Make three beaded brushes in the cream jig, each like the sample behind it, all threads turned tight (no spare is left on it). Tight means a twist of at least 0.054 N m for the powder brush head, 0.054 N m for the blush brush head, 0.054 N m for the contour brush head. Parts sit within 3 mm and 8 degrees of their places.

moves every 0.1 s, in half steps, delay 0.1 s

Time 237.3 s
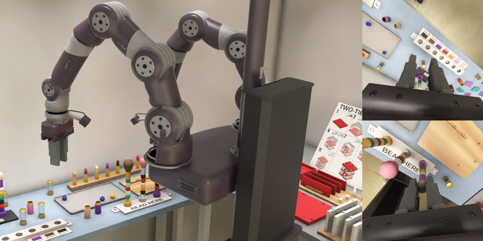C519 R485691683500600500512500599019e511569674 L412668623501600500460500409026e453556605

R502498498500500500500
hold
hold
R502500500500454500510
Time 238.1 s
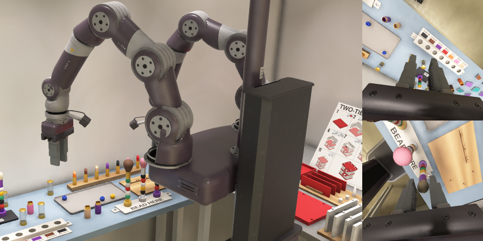C519 R485691683500600500452500588028e511569673 L412668623501600500460500409026e453556605

R502500500500388500500
R502500500500390500500
R504498500500390500500
R502498500502390500500
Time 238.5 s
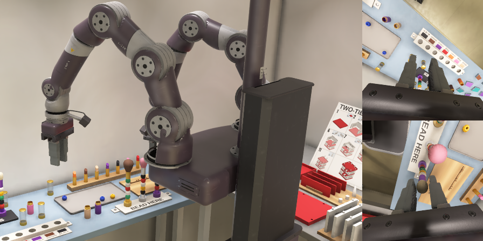C519 R485691683499600500403500525028e511569674 L412668623501600500460500409026e453556605

R502498498502388500500
R502498498500390500500e506504498 Le498500500
R502498500500390500500
R502500500500390500500
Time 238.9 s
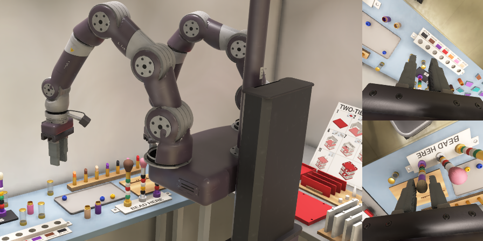C519 R485691683500600500415500447028e512569673 L412668623501600500460500409026e453556605

R502498500500390500500
R502498500500390500500
R502498500500390502500
R504500500500390502500
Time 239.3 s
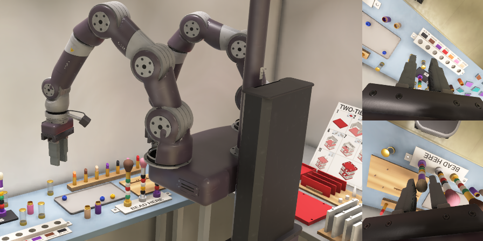C519 R485691683500600500480500402028e512569673 L412668623501600500460500409026e453556605

R504498500502390500500
R502498500502390500500
R502498500502390500500
R502500500500390500500
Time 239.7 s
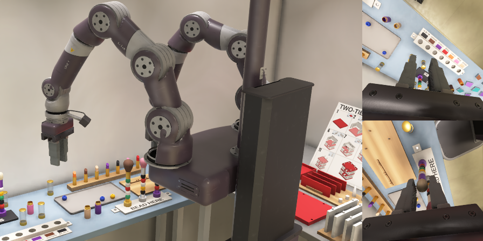C519 R485691683500600500558500419028e513569673 L412668623501600500460500409026e453556605

R502500500500390500500
R502498500500390502500
R502498500500390502500
R502498500502388500500
